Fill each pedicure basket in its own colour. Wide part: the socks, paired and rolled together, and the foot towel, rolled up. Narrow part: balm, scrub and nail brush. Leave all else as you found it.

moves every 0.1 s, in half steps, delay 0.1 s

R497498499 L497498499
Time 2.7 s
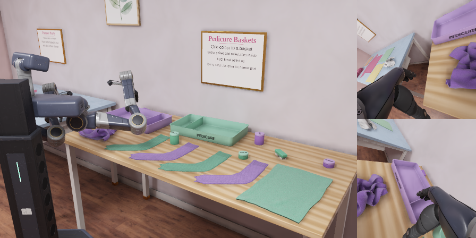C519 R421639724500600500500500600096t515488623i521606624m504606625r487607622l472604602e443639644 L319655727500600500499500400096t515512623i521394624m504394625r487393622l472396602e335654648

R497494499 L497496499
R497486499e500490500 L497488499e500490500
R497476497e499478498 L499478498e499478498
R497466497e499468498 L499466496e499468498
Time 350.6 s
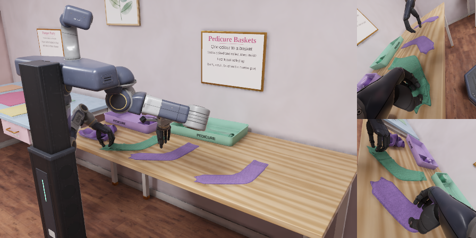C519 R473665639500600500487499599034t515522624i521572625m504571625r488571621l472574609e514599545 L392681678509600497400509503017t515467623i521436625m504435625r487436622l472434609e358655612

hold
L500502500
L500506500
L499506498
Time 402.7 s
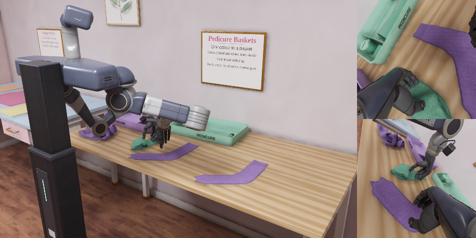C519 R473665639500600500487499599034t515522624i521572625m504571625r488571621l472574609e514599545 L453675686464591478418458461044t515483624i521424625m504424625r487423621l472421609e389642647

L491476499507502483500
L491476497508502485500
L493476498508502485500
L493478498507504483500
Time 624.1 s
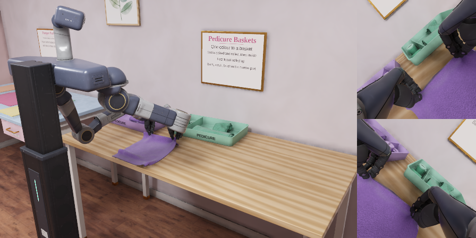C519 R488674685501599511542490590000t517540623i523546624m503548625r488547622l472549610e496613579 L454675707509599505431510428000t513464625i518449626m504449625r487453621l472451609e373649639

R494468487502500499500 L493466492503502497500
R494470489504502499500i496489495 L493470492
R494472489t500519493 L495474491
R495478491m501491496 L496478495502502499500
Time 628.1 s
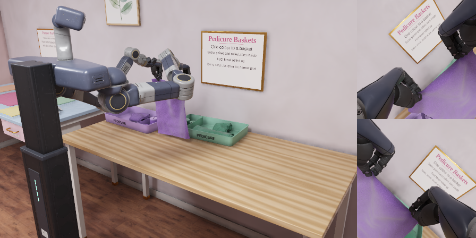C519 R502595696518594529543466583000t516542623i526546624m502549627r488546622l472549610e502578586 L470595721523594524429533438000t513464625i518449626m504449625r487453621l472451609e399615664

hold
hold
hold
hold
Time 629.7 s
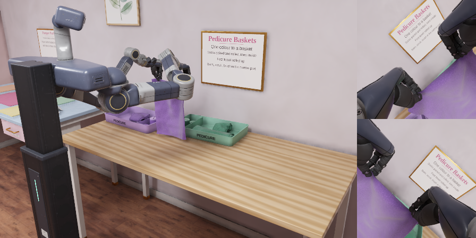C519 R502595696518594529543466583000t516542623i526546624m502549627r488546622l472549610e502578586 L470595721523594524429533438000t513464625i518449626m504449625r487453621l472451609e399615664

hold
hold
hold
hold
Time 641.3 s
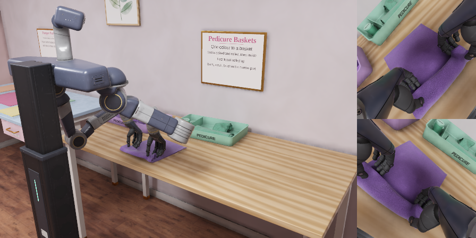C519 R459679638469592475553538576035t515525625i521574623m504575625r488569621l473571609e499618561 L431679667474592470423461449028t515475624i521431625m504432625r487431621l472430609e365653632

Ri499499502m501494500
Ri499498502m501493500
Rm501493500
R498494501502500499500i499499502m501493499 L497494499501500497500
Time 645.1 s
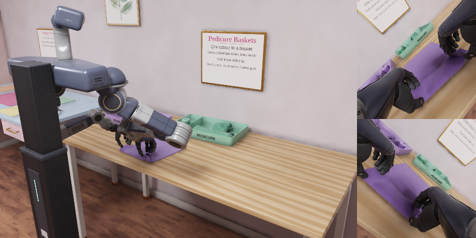C519 R452674633507599513554485583028t515525625i521568626m504568625r488569621l473571609e497621557 L423674661512599508421515441028t515475624i521431625m504432625r487431621l472430609e331651602

R494524500508498493500 L492524496508498493500
R497526499505500496500 L497526497505498494500
R500522500503500497500 L500522500503500497500
R500516500 L498518501
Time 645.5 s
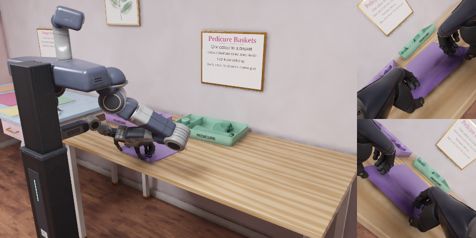C519 R451679634513597520551476583028t515525625i521568626m504568625r488569621l473571609e495623558 L421679660518597516423524441028t515475624i521431625m504432625r487431621l472430609e326648597

R499510498 L498510501502500499500
hold
hold
Ri500500499
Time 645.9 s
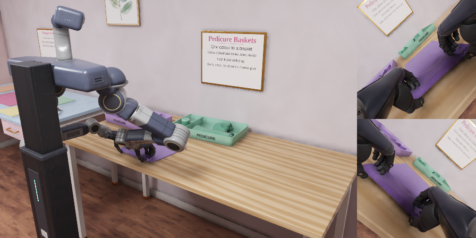C519 R451681634514597521551475582028t515525625i521568626m504569625r488569621l473571609e495624558 L421681660519597517423525441028t515475624i521431625m504432625r487431621l472430609e325648597

Rm499499500 L499500498
L500502500
R498502501 L500504500
hold
R497500499
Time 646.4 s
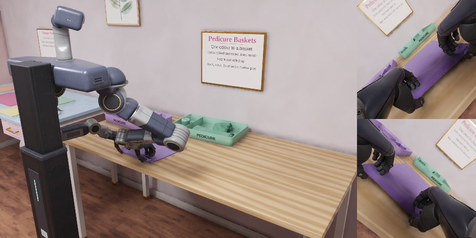C519 R451681634514597520551475582028t515525625i521568625m503568625r488569621l473571609e495624558 L421682661519597517423525441028t515475624i521431625m504432625r487431621l472430609e325648597

L500502500
R499500498i500500501m501500500
Li499500500
Rm501499500 L497502499
Li499501500
Rt500503500i500497500m500497500r500498500l500498500 Lt500497500i500502500m500503500r500502500l500503500
Rt500506500i500494500m500495500r500495500l500495500 Lt500495500i500505500m500505500r500504500l500505500
Ri500494500m500495500 Lm500505500l500505500
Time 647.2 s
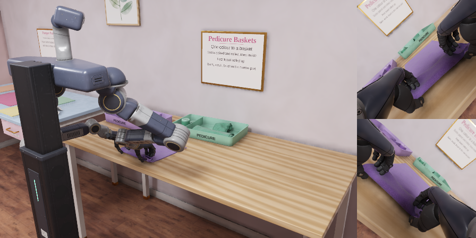C519 R451681634514597520551475582026t515526625i521567626m504568626r488568621l472570609e495624558 L422682661519597517423525441026t515474624i521432625m504432626r487432621l472431609e325648597

Rt500505500i500493500m500494500r500495500l500495500 Lt500495500i500505500m500506500r500504500l500505500
Rt500506500i500493500m500494500r500495500l500495500 Lt500496500i500505500m500506500r500504500l500505500
Ri500493499m500494499r500495500l500495500 Lt500496500i500505500m500506500r500504500l500505500
Rt500507499i500492499m500493499r500495500l500495500 Lt500496500i500506500m500507499r500504500l501506500
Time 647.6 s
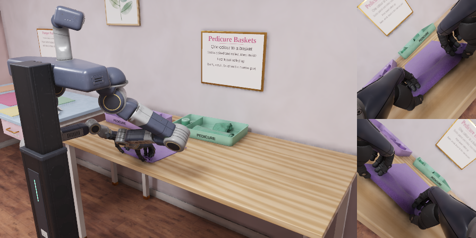C519 R451681634514597521551475582016t515531625i521560626m504564626r488562622l472563609e495624558 L422682661519597517423525441015t515468624i521438626m504438626r487437621l472437609e325648597

Rt500508499i500492499m500498499r500495500l500495500 Lt500496500i500506500m500507499r500504500l501506500
Rt500505499r500495500l500495500 L497504499t500495500i500507500m500507499r500504500l500505500
Rt500503499i500494499r500495500l500495500 Lt500494499i500508499m500507499r500504500l500505500
Ri500494499r500494500l500495500 Lt500493499i500509499m500502499r500504500l500505500
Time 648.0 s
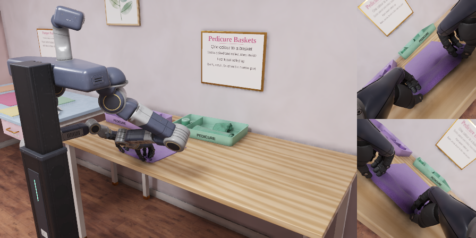C519 R451681634514597521551475582011t515532626i521553626m504564626r488556622l472557609e495624558 L422682661519597517423526441009t515466625i521442627m503442627r487442621l472444609e325648597

Ri500494499r500494500l500495500 Lt500497499r500504500l500506500
Rt500510497i499497498m500496498r500497499l500498500 L497504499t500489497i500508497m501505498r500509500
Rt501519494i499493497m500494498r500498499 Lt501481493i499512495m501509497r500509500
Rt502527490i498491495m500492497 Lt502473489i499515493m501511496
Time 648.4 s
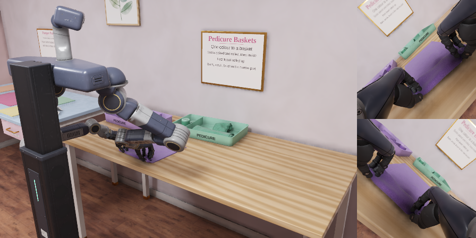C519 R451681634514597521551475582008t515533625i521548625m504564626r487552622l472552609e495624558 L422682661519597517423526441005t516465625i521447626m504443626r487448622l472450609e325648597

L497504499
Ri499492496
Lt501476490i498514494
Ri500490496
R500500500 L497502499
Rm501493497
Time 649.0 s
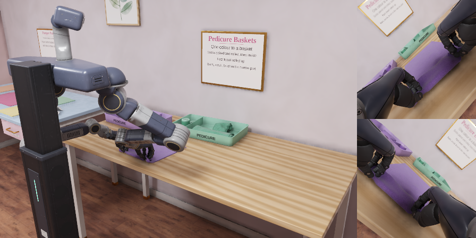C519 R451681634514597521551475582000t514542622i521549625m503562625r487552622l472553609e495624558 L422681661519597517423526441002t517462624i522447626m504444626r487453622l472451609e325648597

Rr500498500 L497504499
Ri499489495
hold
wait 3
R500496500499500503500 L498498501496500501500
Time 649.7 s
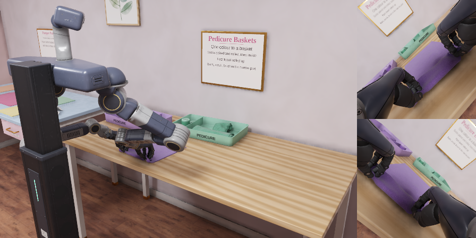C519 R451681634514597520551475582000t513543622i520549625m504562625r487552622l472553609e495624558 L422681661519597517423526441002t517462624i522447626m504444626r487453621l472451609e325648597

R501490502497500503500 L501492502495500504500
R503484503494500506500 L503484503494500506500
R504478505492500507500 L504478505490500509500
R506476505490500509500 L504476507490500509500
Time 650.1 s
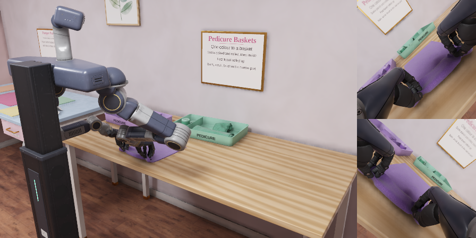C519 R452679634510598517552480583000t513543622i520549625m504561625r487551622l472553609e496623557 L422679661516598513423520440001t516462624i522447626m504445626r487453621l472451609e327649599

R506480505490502509500 L504478507490502507500
R506484506490502509500 L506482506490502507500
R506488506490500509500 L509486508490502509500
R509490508492500509500 L511490509490500509500
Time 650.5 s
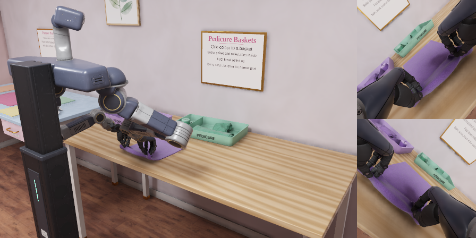C519 R453675635504599509553490584000t512543622i520549625m504561625r487551622l472553609e497621557 L423675662510599505421511440001t517462624i522447626m504446626r487453621l472451609e334652604

R509492508492502507500 L510492512490500509500
R509492508490502507500 L509492510490502509500
R507492508490500509500 L509492510490502509500
R507492508490500509500 L510492512490500509500
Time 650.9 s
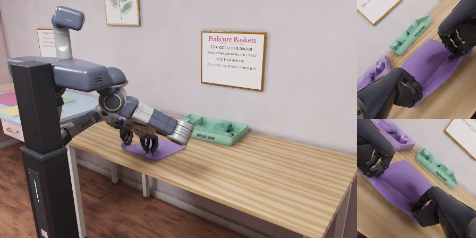C519 R455673637497600502554500584000t512543622i520549625m504561625r487551622l472553609e498619558 L426674665502600498420500440001t517462624i522447626m504446626r487453621l472451609e343655612

R509492508490502509500e507484510 L512492511490500509500
R509492510490502509500 L512492511490502509500
R507492510492502509500 L509492510490502509500
R507496508492500509500 L510494512490502509500
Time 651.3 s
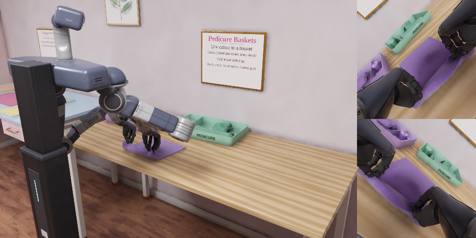C519 R457672639490599495555510583000t512543622i520549625m504561625r487551622l472553609e500616560 L428672667495599490420490441001t517462624i522447626m504446626r487453621l472451609e351655619

R509498508490500509500 L512496511490502509500
R511500509490502509500 L512500513490502507500
R512502511490502509500 L512502513490502507500
R510504512490502509500 L512504513492500509500
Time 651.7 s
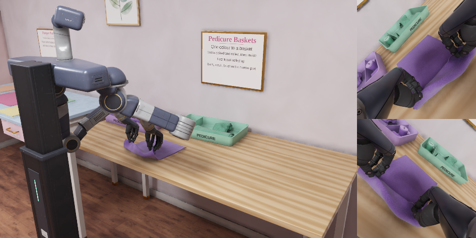C519 R459671641484598489555518582000t512543622i520549625m504561625r487551622l472553609e500614561 L430672669489598483420482443001t517462624i522447626m504446626r487453621l472451609e358654626

R510502512492502509500 L512504513492500509500
R511502509492502507500 L512504513490502509500
R512504511492502507500 L515504514490502509500
R512510513490502509500 L515508514492502509500
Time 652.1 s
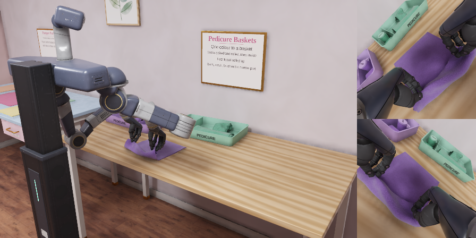C519 R462672643477596482554528579000t512543622i520549625m504561625r487551622l472553609e500613563 L433673672481595476421471446001t517462624i522447626m504446626r487453621l472451609e365653632

R512514513490502509500 L515512514492502509500
R512516513492502509500e499498515 L512518513492502507500
R510518512496502508500e499498511 L510518512494502506500
R509516508497502503500e497502509 L507516510495500506500
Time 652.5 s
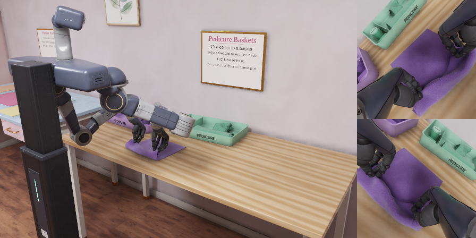C519 R464676646470592476553537576000t512543622i520549625m504561625r487551622l472553609e500613566 L437676675475592470423462449001t517462624i522447626m504446626r487453621l472451609e370650637

R506510505497500503500 L506510506
R503504503
L500502500
hold
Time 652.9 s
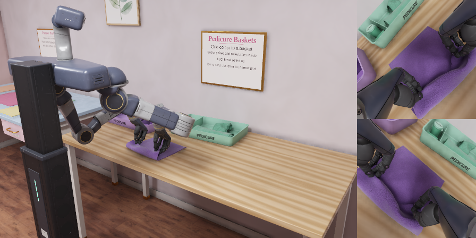C519 R466678647468591474552540575000t512543622i520549625m504561625r487551622l472553609e500614568 L438678676473591469423460450001t517462624i522447626m504446626r487453621l472451609e372649639

hold
R497500499 L497498499
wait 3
R497496499t505513495i500492496m500495498r500502500l500501500 L498496501t501479491i498511495m500505497r500497501l500498500
R500494500t503500499i501504500m500501499r500508500l499508501 L500494500t500493497i499499499m500496499r499488501l499493501
R500494500t503485502i501514501m500508500r500520501l500517501 Lt499509500i499486500m500488500r500479501l499482501
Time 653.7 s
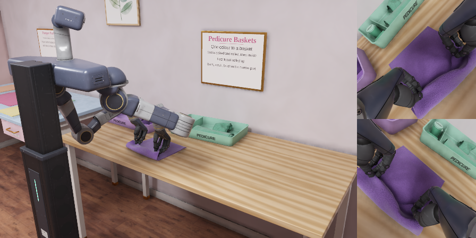C519 R465678647468591474552540576000t512543622i520549625m504561625r487551622l472553609e500614568 L438678677473591469423460449001t516462624i522447626m504446626r487453622l472450609e372649639

Rt502479502i501518501m501510500r500516500l500515500 L498498501498502501500t499516500i500486499m501487499r499477501l500480500
Rt501479502i501520500m501509500r501509499 Lt499519500i500483499m500485500r501486499
Rt500489501i501517499m501506500r500506499l501507499 L497498499500500500500t499511500i500491500m500492500r501493499l501493499
Ri500513499 Lt500503500l501495499
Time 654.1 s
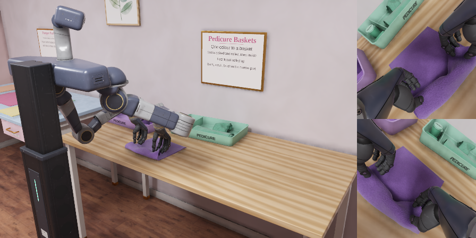C519 R466677647468591474552540575028t515526624i521565625m504572625r487568622l472569610e500613568 L438677677473591468423460450027t515475624i521433625m504433625r487430623l472431610e373649639

Ri500509500 Lr500499500
Rt500501500i500500501m500498500r500501500
Ri500495501
Ri500493501
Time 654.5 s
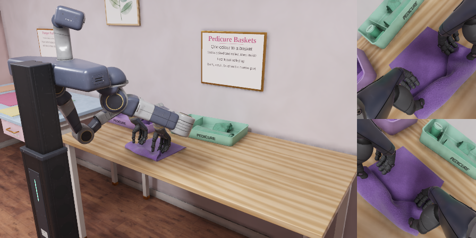C519 R466677647468591474552540575039t515522624i521578625m505574625r487572622l472574609e500613568 L438677677473591469423460450035t515478624i521428625m504429625r487428622l473426609e373649639

Rm499499500
hold
hold
hold
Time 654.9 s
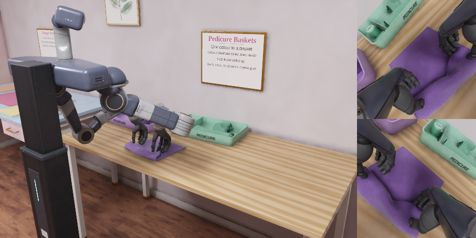C519 R466677647468591474552540575034t515522624i521572626m504572625r487572622l472574609e500613568 L438677677473591469423460450034t515478624i521428625m504429625r487428622l473426609e373649639

R500492500501500496500 L500494500504500499500
R501484502504500492500 L503486501507500496500
R502476506505498488500 L503480503511500494500
R506472506506496486500 L504476505514500491500
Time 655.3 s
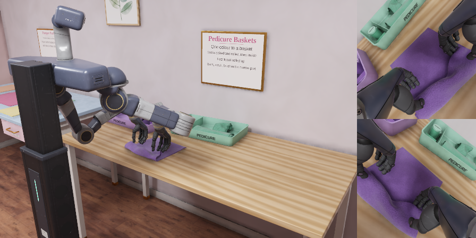C519 R466676648470592475553537576034t515522624i521571626m504572625r487572622l472574609e500613568 L438676677474592471423462449034t515478624i521428625m504429625r487428622l473426609e373649639

R507472510508498485500 L508474506516500491500
R512474513510498486500 L511476507513500489500
R518476517512498486500 L514478512513500488500
R521478521515498487500e506486500 L518480517513498488500
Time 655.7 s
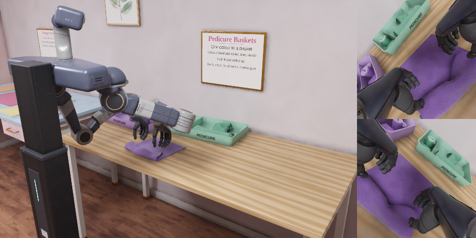C519 R469670650481596480555527579034t515522624i521571626m504572625r487572622l472574609e501610569 L441671679480596481421473446034t515478624i521428625m504429625r487428622l473426609e372649638

R522480522515498489500e506488498 L519480521510498486500
R526484521513498489500e505494494 L521482521510498484500
R526488523514498491500e503496495 L522484522510496484500
R529492526516498491500 L524488524510496486500
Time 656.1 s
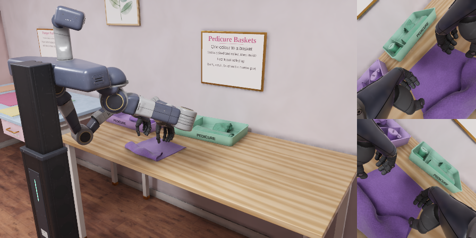C519 R474666656490599491556513582034t515522624i521571626m504572625r487572622l472574609e502608569 L446667684491599489419486443034t515478624i521428625m504429625r487428622l473426609e372650638

R532500528513498489500 L527496527510498486500
R533506530512498490500 L528504529510498486500
R527508527512500492500 L526506529508498487500
R522508522511500494500 L522506524507498489500
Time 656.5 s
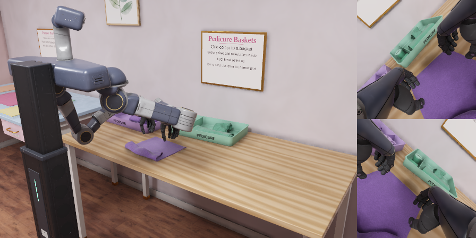C519 R482666663497600500555501584034t515522624i521571626m504572625r487572622l472574609e502608568 L452666690501600496420498441034t515478624i521428625m504429625r487428622l473426609e372649639

R516506516507498496500 L516504516506498492500
R512504511505498496500 L510502512505498494500
R504502507
R501500502 L501498502
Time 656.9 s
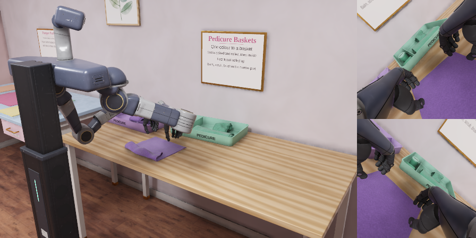C519 R486667667500600506554495584034t515522624i521571626m504572625r487572622l472574609e501610568 L457668695507600500421506440034t515478624i521428625m504429625r487428622l473426609e373649639

Re501494504
hold
hold
hold
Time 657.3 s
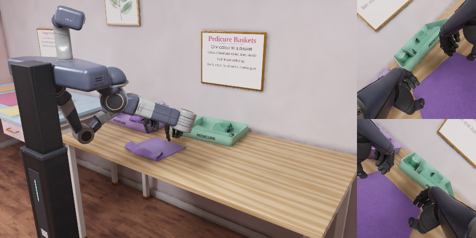C519 R486668667501600507554494584034t515522624i521571626m504572625r487572622l472574609e502609568 L457667695507600501421506439034t515478624i521428625m504429625r487428622l473426609e373649639

R506514506500502500500 L506516505500502500500
R512532513 L514534512503502501500
R513540515 L516542516503502501500
R512542513501502497500 L512540513
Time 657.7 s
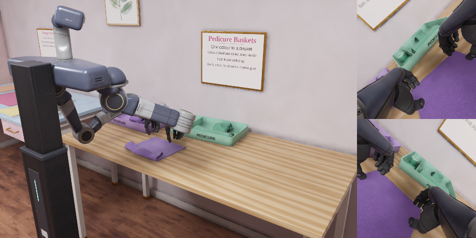C519 R488671669500600507555494583034t515522624i521571626m504572625r487572622l472574609e501611569 L459671696506600501420506440034t515478624i521428625m504429625r487428622l473426609e373648640

R509542508e491514511 L507542508
R503540503 L503542503
R500524500500500500500 L500526500
R497508499
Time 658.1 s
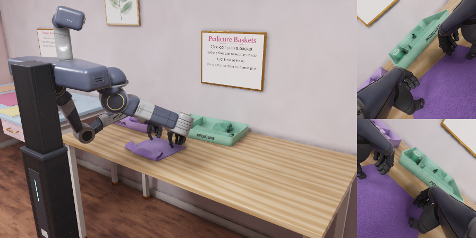C519 R490680671501600507555493583034t515522624i521571626m504572625r487572622l472574609e498614571 L461681699506600501420506441034t515478624i521428625m504429625r487428622l473426609e374648640

hold
hold
L497500499
R498502501 L497502499
R498506501 L497504499
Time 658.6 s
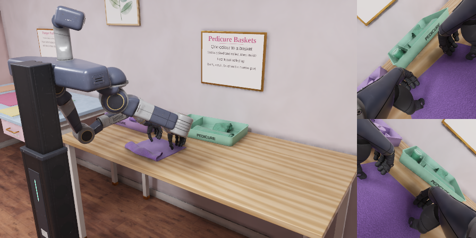C519 R490682671501600507555494583034t515522624i521571626m504572625r487572622l472574609e498615571 L461682699506600502420506441034t515478624i521428625m504429625r487428622l473426609e373649640

R497508499 L500504500
R497508499 L500504500
R499510498 L499504498
hold
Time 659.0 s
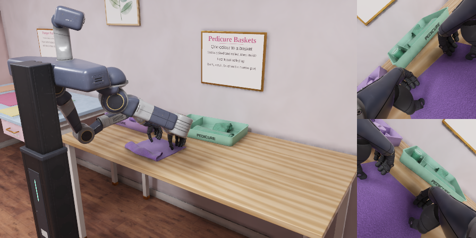C519 R490682671501600507555494583034t515523624i521571626m504572625r487572622l472574609e498616571 L461682699506600502420506441034t515478624i521428625m504429625r487428622l473426609e374648640

Rt501500501
L498504501
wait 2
Rt501499500 Lt500501501
R499508498 L500506500
hold
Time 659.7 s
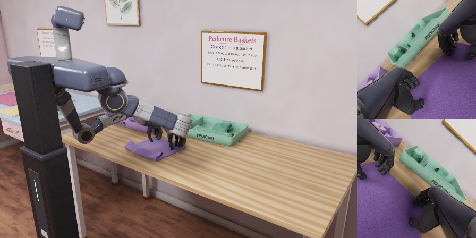C519 R490682671501600507555494583034t515523624i521571626m504572625r487572622l472574609e498615572 L461683699506600502420506441034t515478624i521428625m504429625r487428622l473426609e374649640

hold
L497508499
hold
Rt501499501 Lt500499500
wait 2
Rt501505500i500494500m500496500r500495500l500495500 Lt500493499i500505500m500504500r500505500l500505500
Rt500506500
Ri500494500m500495501r500495500l500495500 Li500505500m500505500r500505500l500505500
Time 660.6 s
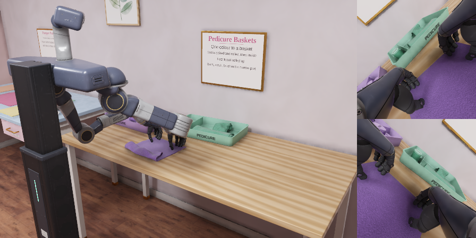C519 R490682671501600507555494583031t515523625i521569626m504570625r487570622l472571609e498615572 L461682699506600502420506441031t515477625i521430625m504430625r487430622l473428609e374648640

R500508500t500506499i500493499m500495500r500495500l500495500 Li500505500m500505500r500505500l500505500
Rt501507500i500494500m500495500r500495500l500495500 Lt500497500i500505500r500505500l500505500
Ri500494500m500494500r500495500l500495500 L498508501t500497500i500505500m500505500r500505500
R499508498i500495500m500495500r500495500l500495500 Li500505500m500505500r500506500l500505500
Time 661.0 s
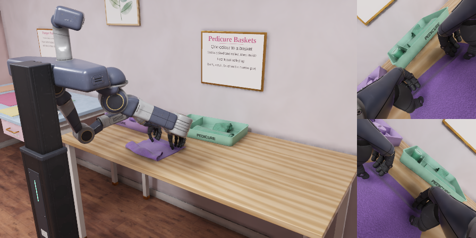C519 R490682671501600507555494583020t515528625i521561626m504564625r487563622l472565609e498616572 L461683699506600502420506441022t515473624i521437625m504436625r487437622l472434609e374648640

Rt500507500i500494500m500495500r500495500l500495500 L497510499t500496500i500505500m500505500r500506500l500504500
Rt500507500i500494500m500494500r500495500l500495500 Lt500496500i500505500m500505500r500506500l500504500
Rt500508499i500494500m500495500r500494500l500495500 Lt500495500i500506500m500505500r500506500l500504500
R502510499t501508499i500493499m500494500r500494500l500495500 Lt501495500i500506500m500505500r500506500l500504500
